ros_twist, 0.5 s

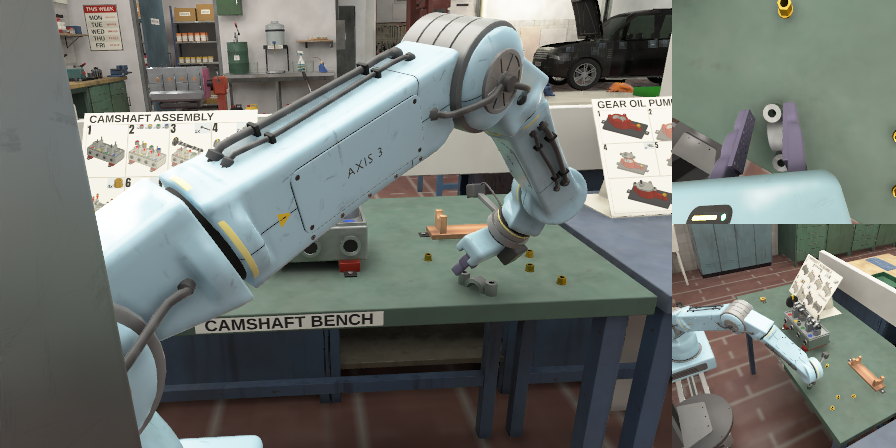R 559 -437 38, 49 36 -79, 60 -80 0, 31. Base. Camera -208 -170 395, 94 -4 -34, -5 -100 -2

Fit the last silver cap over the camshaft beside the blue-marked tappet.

twist: {linear: {x: 0.001, y: 0.006, z: -0.037}, angular: {x: 0.00, y: 0.00, z: 0.00}}
gripper: {position: 0.031}
cmd_vel: {linear: {x: 0.000, y: 0.000}, angular: {z: 0.000}}
